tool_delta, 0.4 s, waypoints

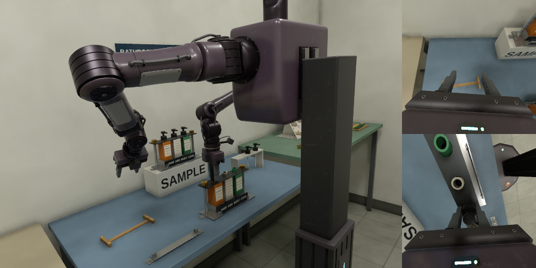R 28 432 1058, 0 100 0, 46 0 -89, 31. L -305 344 948, -37 77 52, 82 0 57, 60. Base. Camera 589, -1 22 98, 100 7 0

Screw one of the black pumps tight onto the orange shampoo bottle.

R499500501500500600513 L500500500500500500500
